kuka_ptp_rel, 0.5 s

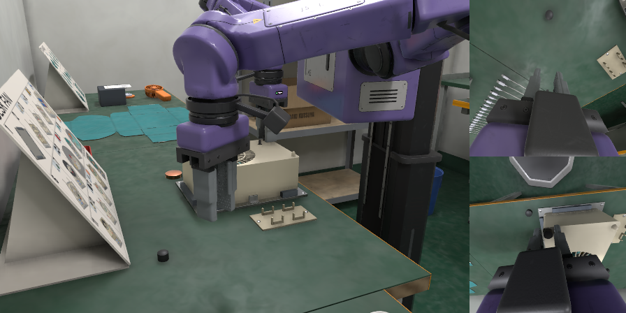R joints 113 6 76 119 82 83 67, 274 64 900, 1 0 -100, -29 96 0, 27. L joints 164 71 7 104 -47 -92 -4, 446 456 917, 0 0 -100, -73 -68 0, 29. Torso joints 693. Base. Camera 508 963 1163, -16 -93 -32, -98 17 -1

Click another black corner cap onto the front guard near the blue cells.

R: PTP_REL {A1 0.76, A2 0.23, A3 1.05, A4 -0.36, A5 1.19, A6 1.21, A7 -1.62}
L: PTP_REL {A1 -0.05, A2 0.09, A3 -0.03, A4 0.00, A5 -0.13, A6 0.08, A7 -0.04}
